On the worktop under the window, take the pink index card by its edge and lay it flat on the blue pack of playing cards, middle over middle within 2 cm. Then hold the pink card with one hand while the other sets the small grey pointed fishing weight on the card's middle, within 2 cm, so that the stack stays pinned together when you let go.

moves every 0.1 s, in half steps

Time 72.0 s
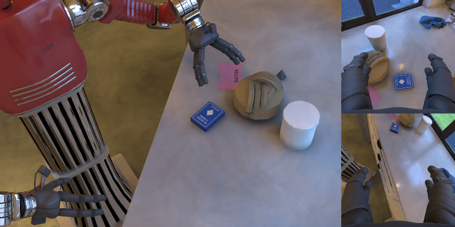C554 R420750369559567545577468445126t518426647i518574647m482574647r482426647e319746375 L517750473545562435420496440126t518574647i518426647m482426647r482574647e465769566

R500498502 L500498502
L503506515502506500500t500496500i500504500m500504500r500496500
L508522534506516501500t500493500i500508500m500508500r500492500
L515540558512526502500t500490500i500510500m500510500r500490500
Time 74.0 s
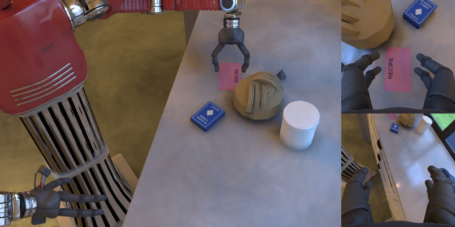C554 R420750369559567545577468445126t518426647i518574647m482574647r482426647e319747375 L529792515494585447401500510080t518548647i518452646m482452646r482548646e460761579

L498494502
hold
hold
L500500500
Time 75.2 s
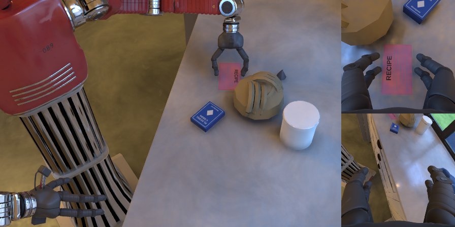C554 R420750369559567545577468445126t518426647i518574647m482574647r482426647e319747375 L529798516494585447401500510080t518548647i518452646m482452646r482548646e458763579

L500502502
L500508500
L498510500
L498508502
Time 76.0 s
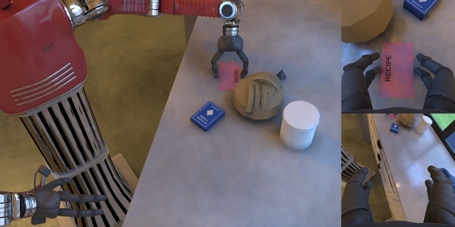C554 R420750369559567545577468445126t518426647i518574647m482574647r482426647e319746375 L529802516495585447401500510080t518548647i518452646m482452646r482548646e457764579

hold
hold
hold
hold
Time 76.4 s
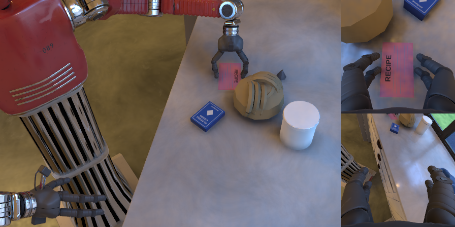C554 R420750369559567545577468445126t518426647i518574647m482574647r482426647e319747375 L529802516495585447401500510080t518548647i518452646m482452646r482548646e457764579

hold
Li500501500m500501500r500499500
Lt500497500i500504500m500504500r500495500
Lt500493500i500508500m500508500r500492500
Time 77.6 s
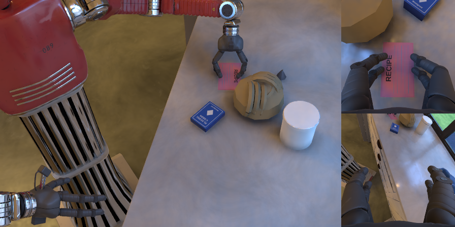C554 R420750369559567545577468445126t518426647i518574647m482574647r482426647e319747375 L529802516495585447401500510048t518534646i518470646m482459647r482541647e457764579

hold
hold
hold
hold
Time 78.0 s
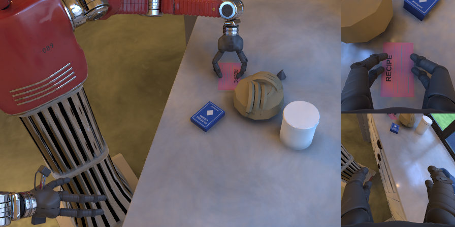C554 R420750369559567545577468445126t518426647i518574647m482574647r482426647e319747375 L529802516495585447401500510048t518534646i518470645m482459647r482541647e457764579

hold
hold
hold
hold
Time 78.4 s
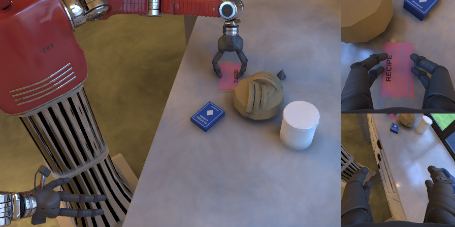C554 R420750369559567545577468445126t518426647i518574647m482574647r482426647e319747375 L529802516495585447401500510048t518534646i518470645m482459647r482541647e457764579

hold
hold
hold
hold
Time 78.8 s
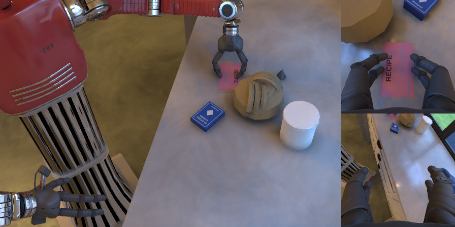C554 R420750369559567545577468445126t518426647i518574647m482574647r482426647e319747375 L529802516495585447401500510048t518534646i518470645m482459647r482541647e457764579

hold
hold
hold
hold
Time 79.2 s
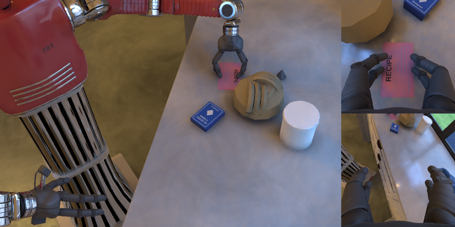C554 R420750369559567545577468445126t518426647i518574647m482574647r482426647e319747375 L529802516495585447401500510048t518534646i518470645m482459647r482541647e457764579

hold
hold
hold
hold
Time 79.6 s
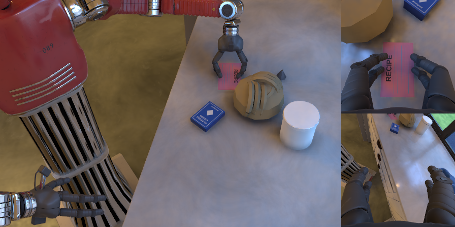C554 R420750369559567545577468445126t518426647i518574647m482574647r482426647e319747375 L529802516495585447401500510048t518534646i518470645m482459647r482541647e457764579

hold
hold
hold
hold
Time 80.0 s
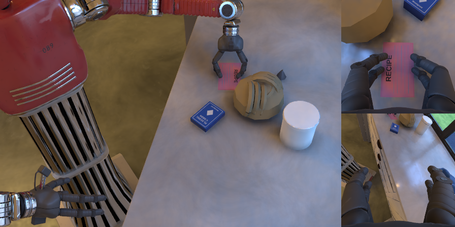C554 R420750369559567545577468445126t518426647i518574647m482574647r482426647e319747375 L529802516495585447401500510048t518534646i518470645m482459647r482541647e457764579

hold
hold
hold
hold
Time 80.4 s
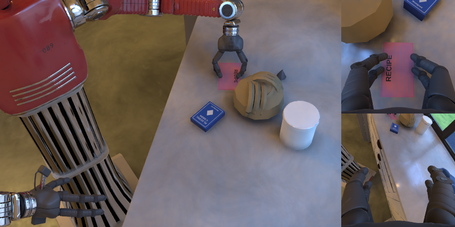C554 R420750369559567545577468445126t518426647i518574647m482574647r482426647e319747375 L529802516495585447401500510048t518534646i518470645m482459647r482541647e457764579

hold
hold
hold
hold
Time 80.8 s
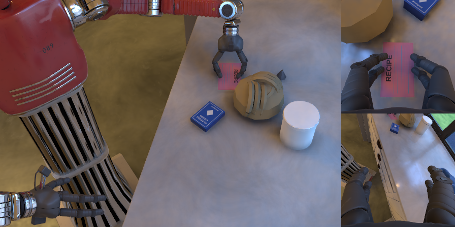C554 R420750369559567545577468445126t518426647i518574647m482574647r482426647e319747375 L529802516495585447401500510048t518534646i518470645m482459647r482541647e457764579

hold
hold
hold
hold
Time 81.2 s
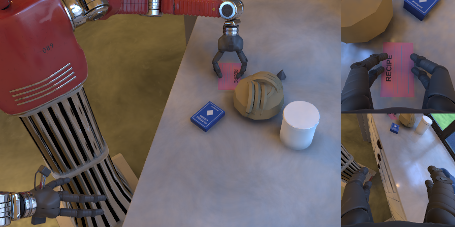C554 R420750369559567545577468445126t518426647i518574647m482574647r482426647e319747375 L529802516495585447401500510048t518534646i518470645m482459647r482541647e457764579

hold
hold
hold
hold
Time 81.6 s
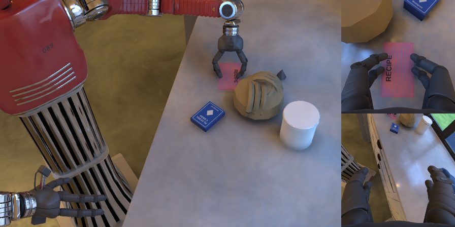C554 R420750369559567545577468445126t518426647i518574647m482574647r482426647e319747375 L529802516495585447401500510048t518534646i518470645m482459647r482541647e457764579

hold
hold
hold
hold
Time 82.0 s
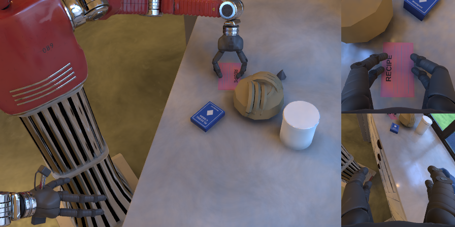C554 R420750369559567545577468445126t518426647i518574647m482574647r482426647e319747375 L529802516495585447401500510048t518534646i518470645m482459647r482541647e457764579

hold
hold
hold
hold
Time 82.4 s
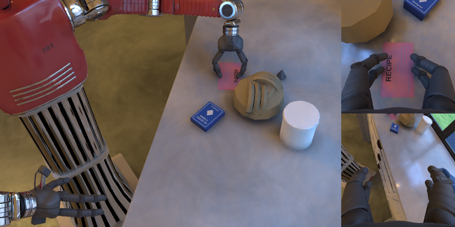C554 R420750369559567545577468445126t518426647i518574647m482574647r482426647e319747375 L529802516495585447401500510048t518534646i518470645m482459647r482541647e457764579

hold
hold
hold
hold
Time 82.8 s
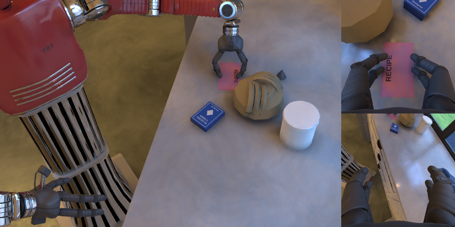C554 R420750369559567545577468445126t518426647i518574647m482574647r482426647e319747375 L529802516495585447401500510048t518534646i518470645m482459647r482541647e457764579

hold
hold
hold
hold
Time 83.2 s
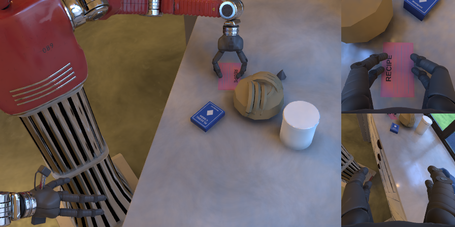C554 R420750369559567545577468445126t518426647i518574647m482574647r482426647e319747375 L529802516495585447401500510048t518534646i518470645m482459647r482541647e457764579

hold
hold
hold
hold
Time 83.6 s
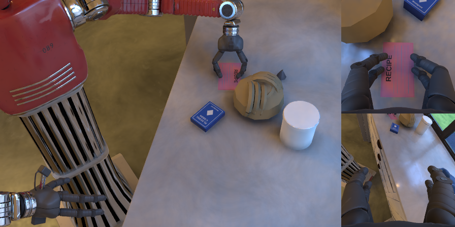C554 R420750369559567545577468445126t518426647i518574647m482574647r482426647e319747375 L529802516495585447401500510048t518534646i518470645m482459647r482541647e457764579

hold
hold
hold
hold
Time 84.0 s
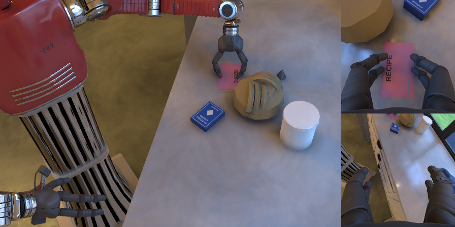C554 R420750369559567545577468445126t518426647i518574647m482574647r482426647e319747375 L529802516495585447401500510048t518534646i518470645m482459647r482541647e457764579

hold
hold
hold
hold
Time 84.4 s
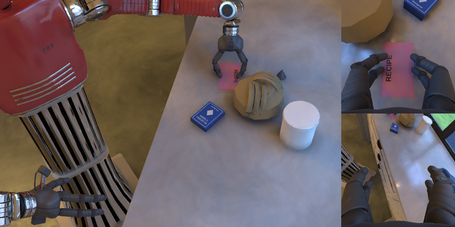C554 R420750369559567545577468445126t518426647i518574647m482574647r482426647e319747375 L529802516495585447401500510048t518534646i518470645m482459647r482541647e457764579

hold
hold
hold
hold
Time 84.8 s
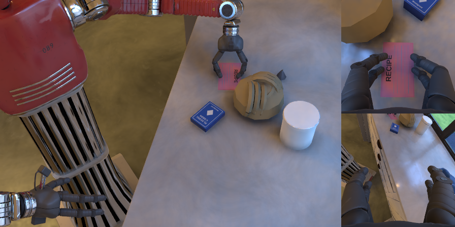C554 R420750369559567545577468445126t518426647i518574647m482574647r482426647e319747375 L529802516495585447401500510048t518534646i518470645m482459647r482541647e457764579

hold
hold
hold
hold
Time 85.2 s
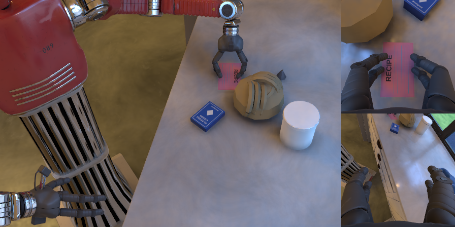C554 R420750369559567545577468445126t518426647i518574647m482574647r482426647e319747375 L529802516495585447401500510048t518534646i518470645m482459647r482541647e457764579

hold
hold
hold
hold
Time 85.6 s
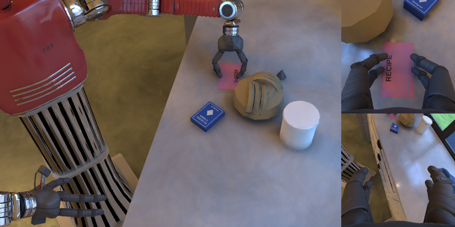C554 R420750369559567545577468445126t518426647i518574647m482574647r482426647e319747375 L529802516495585447401500510048t518534646i518470645m482459647r482541647e457764579

hold
hold
hold
hold
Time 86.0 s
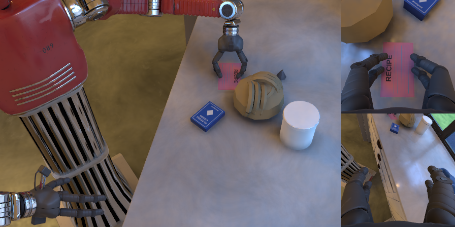C554 R420750369559567545577468445126t518426647i518574647m482574647r482426647e319747375 L529802516495585447401500510048t518534646i518470645m482459647r482541647e457764579

hold
hold
hold
hold
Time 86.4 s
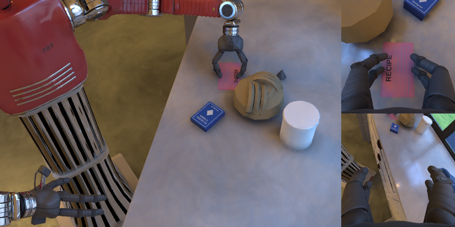C554 R420750369559567545577468445126t518426647i518574647m482574647r482426647e319747375 L529802516495585447401500510048t518534646i518470645m482459647r482541647e457764579

hold
hold
hold
hold
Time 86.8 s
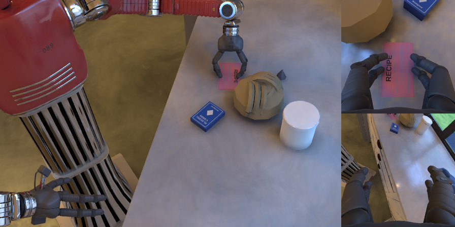C554 R420750369559567545577468445126t518426647i518574647m482574647r482426647e319747375 L529802516495585447401500510048t518534646i518470645m482459647r482541647e457764579

hold
hold
hold
hold
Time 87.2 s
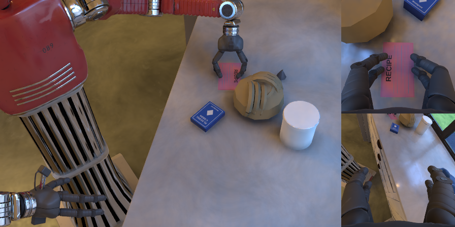C554 R420750369559567545577468445126t518426647i518574647m482574647r482426647e319747375 L529802516495585447401500510048t518534646i518470645m482459647r482541647e457764579

hold
hold
hold
hold
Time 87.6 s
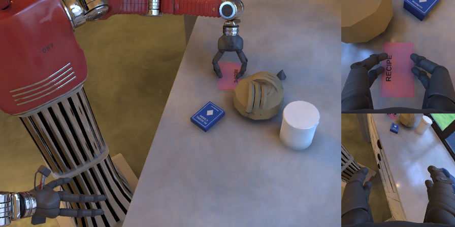C554 R420750369559567545577468445126t518426647i518574647m482574647r482426647e319747375 L529802516495585447401500510048t518534646i518470645m482459647r482541647e457764579

L494484501
L486468499500504500500
L470456488500514498500
L454450473500524498500
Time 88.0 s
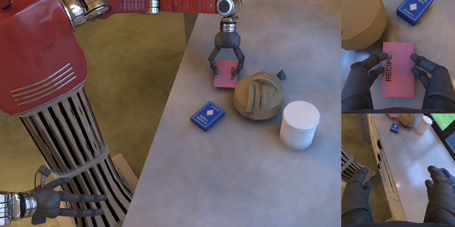C554 R420750369559567545577468445126t518426647i518574647m482574647r482426647e319747375 L525796515493585448401500515048t518534646i518470645m482459647r482541647e457762580

L445456446500534500500
L446468424500538502500
L449480408500540502500
L454490403500538500500
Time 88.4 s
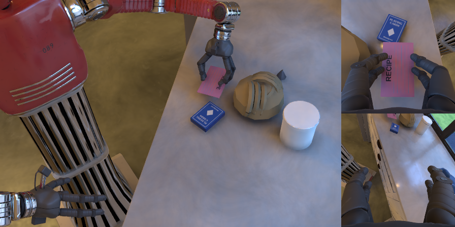C554 R420750369559567545577468445126t518426647i518574647m482574647r482426647e319747375 L512789497477585453410500544048t518534646i518470645m482459647r482541647e464759578

L458494404500536500500
L462494415500532502500
L472494435498524502500
L482496458498516500500
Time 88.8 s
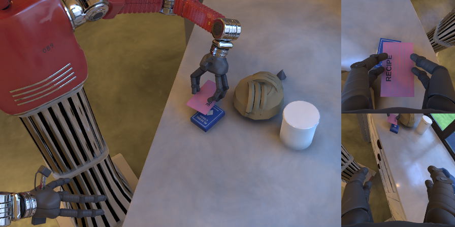C554 R420750369559567545577468445126t518426647i518574647m482574647r482426647e319747375 L504789481467585459422500562048t518534646i518470645m482459647r482541647e476754571

L492496480
L497496495
hold
hold
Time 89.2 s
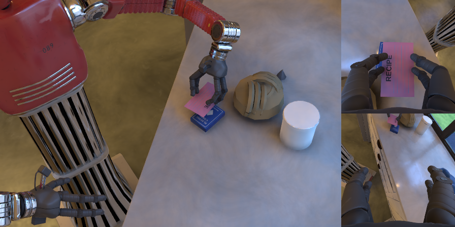C554 R420750369559567545577468445126t518426647i518574647m482574647r482426647e319747375 L503788479467585460423500564048t518534646i518470645m482459647r482541647e477753569

hold
hold
hold
hold
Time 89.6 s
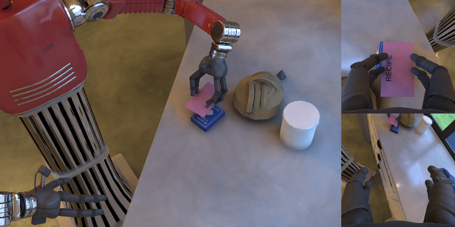C554 R420750369559567545577468445126t518426647i518574647m482574647r482426647e319747375 L503788479467585460423500564048t518534646i518470645m482459647r482541647e477753569

hold
hold
hold
hold
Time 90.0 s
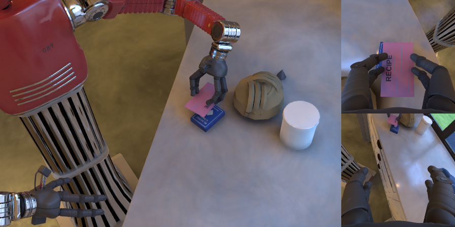C554 R420750369559567545577468445126t518426647i518574647m482574647r482426647e319747375 L503788479467585460423500564048t518534646i518470645m482459647r482541647e477753569

hold
hold
hold
hold
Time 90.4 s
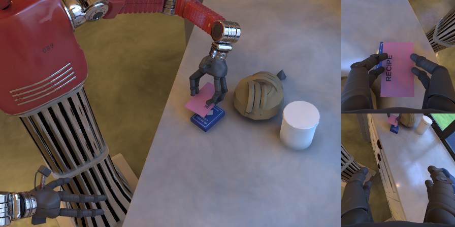C554 R420750369559567545577468445126t518426647i518574647m482574647r482426647e319747375 L503788479467585460423500564048t518534646i518470645m482459647r482541647e477753569

hold
hold
hold
hold
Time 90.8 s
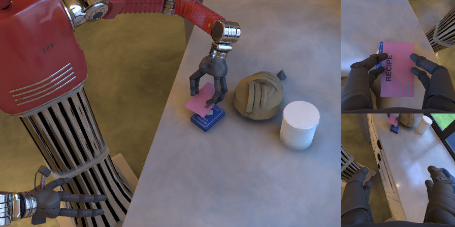C554 R420750369559567545577468445126t518426647i518574647m482574647r482426647e319747375 L503788479467585460423500564048t518534646i518470645m482459647r482541647e477753569

hold
hold
hold
hold
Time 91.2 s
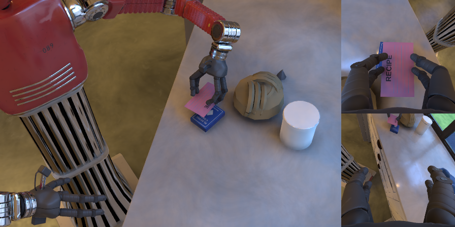C554 R420750369559567545577468445126t518426647i518574647m482574647r482426647e319747375 L503788479467585460423500564048t518534646i518470645m482459647r482541647e477753569

hold
hold
hold
hold
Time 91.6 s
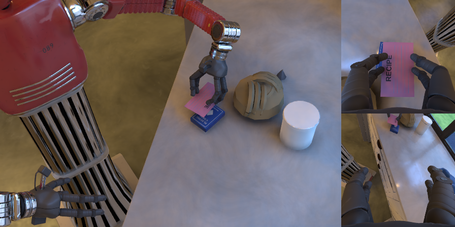C554 R420750369559567545577468445126t518426647i518574647m482574647r482426647e319747375 L503788479467585460423500564048t518534646i518470645m482459647r482541647e477753569

hold
hold
hold
hold
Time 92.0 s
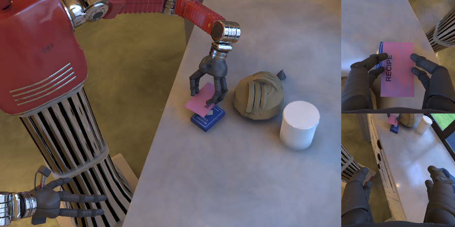C554 R420750369559567545577468445126t518426647i518574647m482574647r482426647e319747375 L503788479467585460423500564048t518534646i518470645m482459647r482541647e477753569

hold
hold
hold
hold
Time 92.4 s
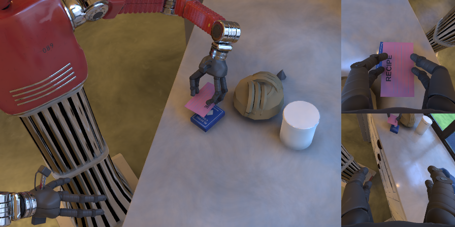C554 R420750369559567545577468445126t518426647i518574647m482574647r482426647e319747375 L503788479467585460423500564048t518534646i518470645m482459647r482541647e477753569

hold
hold
hold
hold
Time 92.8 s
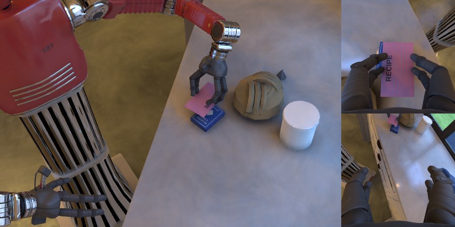C554 R420750369559567545577468445126t518426647i518574647m482574647r482426647e319747375 L503788479467585460423500564048t518534646i518470645m482459647r482541647e477753569

hold
hold
hold
hold
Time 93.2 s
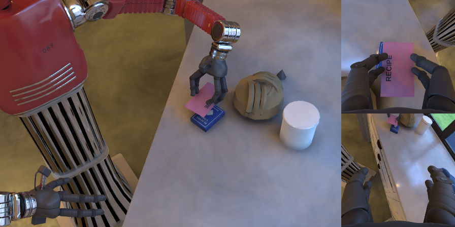C554 R420750369559567545577468445126t518426647i518574647m482574647r482426647e319747375 L503788479467585460423500564048t518534646i518470645m482459647r482541647e477753569

hold
hold
hold
hold
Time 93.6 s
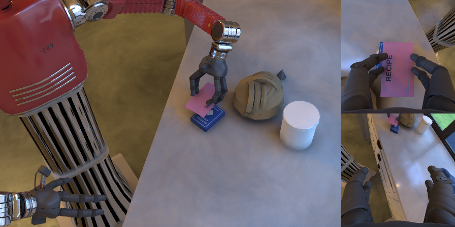C554 R420750369559567545577468445126t518426647i518574647m482574647r482426647e319747375 L503788479467585460423500564048t518534646i518470645m482459647r482541647e477753569

hold
hold
hold
hold
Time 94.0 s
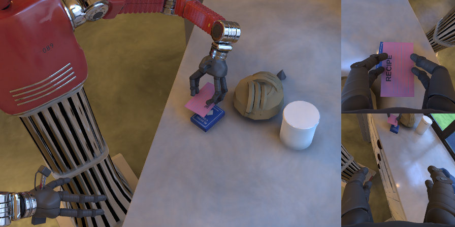C554 R420750369559567545577468445126t518426647i518574647m482574647r482426647e319747375 L503788479467585460423500564048t518534646i518470645m482459647r482541647e477753569

hold
hold
hold
hold
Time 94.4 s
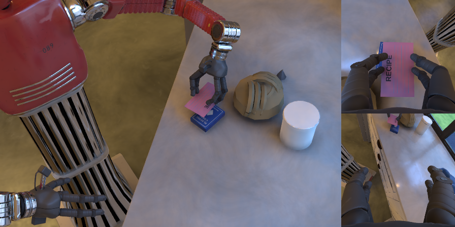C554 R420750369559567545577468445126t518426647i518574647m482574647r482426647e319747375 L503788479467585460423500564048t518534646i518470645m482459647r482541647e477753569

hold
hold
hold
hold
